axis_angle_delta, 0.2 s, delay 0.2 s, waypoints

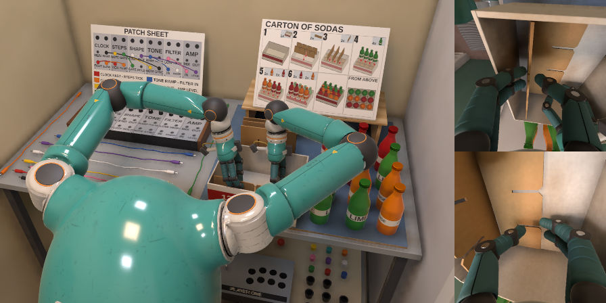R 448 -254 52, -28 -10 -95, 96 -5 -28, 25, tips 0 -16 145, 12 22 147, -12 30 147. L 378 -147 108, -13 -31 -94, 99 -6 -11, 13, tips 0 16 145, 12 -14 146, -12 -14 146. Base. Camera -503 -353 955, 75 20 -63, 25 -97 -2

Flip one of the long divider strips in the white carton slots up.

right position: 0.1 0.1 0.1; rotation: 0.66 -0.38 0.65 0.2; index: 0.0 0.0 0.0; middle: 0.0 0.0 0.0
left position: -0.3 0.0 0.0; rotation: 0.16 0.95 -0.28 0.1; gripper: 0.0; thumb: 0.0 -0.7 0.0; index: 0.0 0.6 0.0; middle: 0.0 0.8 0.0
base: -0.1 0.0 0.0
